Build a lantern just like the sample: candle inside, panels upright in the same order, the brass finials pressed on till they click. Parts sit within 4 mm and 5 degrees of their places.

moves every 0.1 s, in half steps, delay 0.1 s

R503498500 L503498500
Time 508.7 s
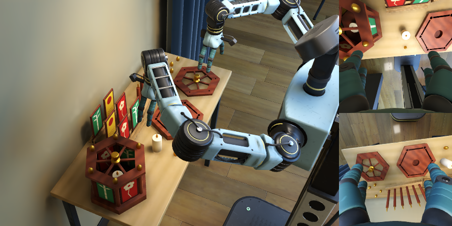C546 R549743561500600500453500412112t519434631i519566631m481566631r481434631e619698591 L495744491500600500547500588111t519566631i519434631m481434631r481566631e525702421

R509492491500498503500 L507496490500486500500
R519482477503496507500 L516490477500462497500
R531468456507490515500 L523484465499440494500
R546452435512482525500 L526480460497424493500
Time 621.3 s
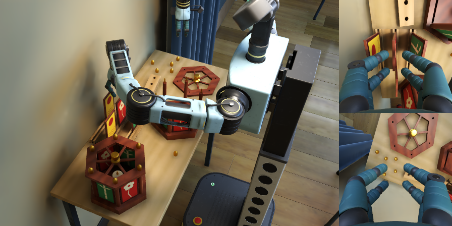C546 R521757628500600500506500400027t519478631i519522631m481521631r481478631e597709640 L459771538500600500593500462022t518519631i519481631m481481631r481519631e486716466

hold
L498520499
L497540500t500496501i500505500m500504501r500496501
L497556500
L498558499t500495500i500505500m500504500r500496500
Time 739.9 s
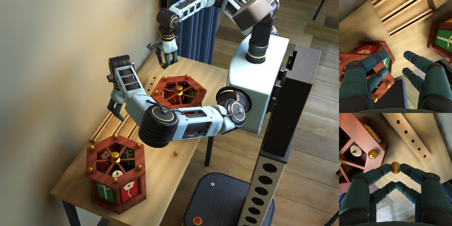C546 R505761573500600501448499585012t519486630i519514631m481506627r481494628e561708628 L468757498500600500578500563028t518522631i519478631m481478631r481522631e501696429

R530472343
R530476343
R530484343e430476402
R530492343e436476393
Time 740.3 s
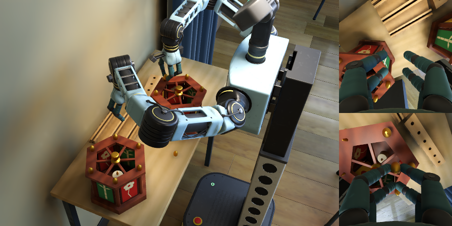C546 R509757550500600501448499585012t519486630i519514631m481506627r481494628e550704617 L468757497500600500578500563028t518522631i519478631m481478631r481522631e501696429

R530512353
R528530370
R521548407
R515556444
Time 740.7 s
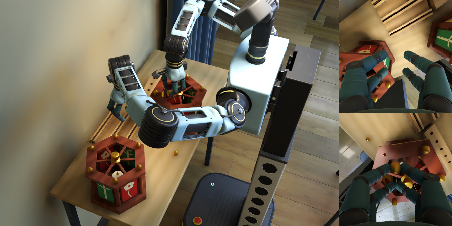C546 R513759528500600501448499585012t519486630i519514631m481506627r481494628e540701601 L468757497500600500578500563028t518522631i519478631m481478631r481522631e501696429

R508546474
hold
hold
hold
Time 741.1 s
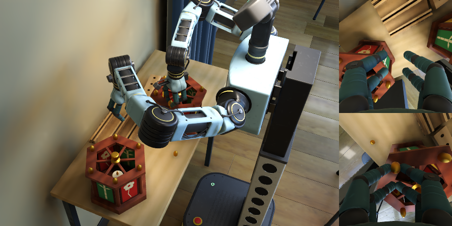C546 R514766523500600501448500585012t519486630i519514631m481506627r481494628e537704596 L468757498500600500578500563028t518522631i519478631m481478631r481522631e501696429

hold
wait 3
R502498504
hold
hold
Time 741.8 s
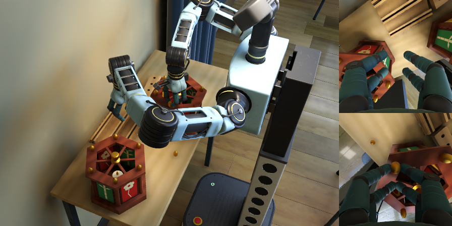C546 R514766523500600500448500585012t519486630i519514631m481506627r481494628e537704596 L468757497500600500578500563028t518522631i519478631m481478631r481522631e501696429

hold
R503500502
R503502502
R503506502
R503508502
R503512502i500483492
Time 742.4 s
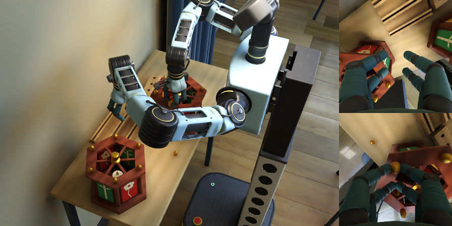C546 R514766523500600500448500585012t519486630i519514631m481506627r481494628e537704596 L468757497500600500578500563028t518522631i519478631m481478631r481522631e501696429

R503512502
R503514502
R502512501
R502512501
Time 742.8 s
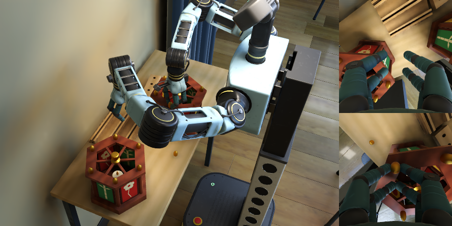C546 R514768524500600500448500585012t519486631i519514631m481506627r481494628e537705596 L468757497500600500578500563028t518522631i519478631m481478631r481522631e501696429

hold
R504506501
R504502501
hold
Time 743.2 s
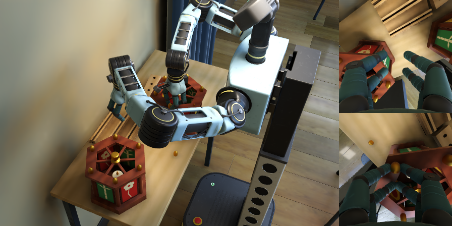C546 R514770524500600500448500585012t519486631i519514631m481506627r481494628e537706596 L468757497500600500578500563028t518522631i519478631m481478631r481522631e501696429

hold
Rt500507497i500488495m500495498r500505498
Rt500502499i500496498m500498499r500502499
Rt500499500i500501500m500501500r500499500
Rt500497500i500503500m500503500r500497500
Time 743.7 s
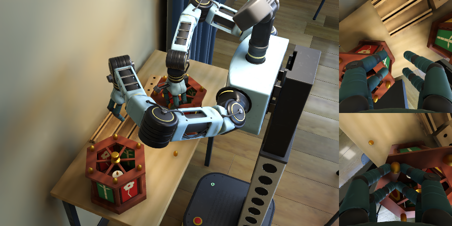C546 R514770524500600500448500585013t519485631i519515631m481507628r481494628e537706596 L468757497500600500578500563028t518522631i519478631m481478631r481522631e501696429

Rt500496500i500504500m500504500r500496500
Ri500503500
Rm500505501r500495501
Rm500506502r500493502
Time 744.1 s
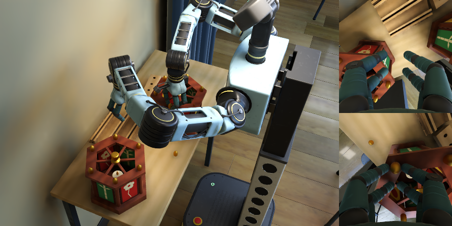C546 R514770524500600500448500585021t519481631i519518631m481510628r481490628e537706596 L468757497500600500578500563028t518522631i519478631m481478631r481522631e501696429

Rm500507502r500493502
R502492501i500501500m500506502r500494502
R502482501r500496502
R503470502m500503501r500497501
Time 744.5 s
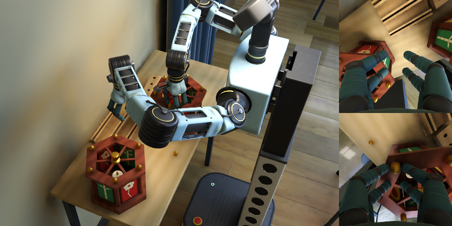C546 R514770524500600500448500585022t519481631i519519631m481517630r481483630e537706596 L468757497500600500578500563028t518522631i519478631m481478631r481522631e501696429

R503460502m500502501
R503464502
R503474502
hold
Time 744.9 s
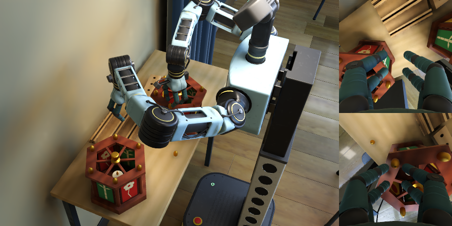C546 R514764524500600500448500585022t519481631i519520631m481519631r481481631e537704596 L468757497500600500578500563028t518522631i519478631m481478631r481522631e501696429

R502492501
hold
Rt500504500i500496500m500495500r500504500
hold
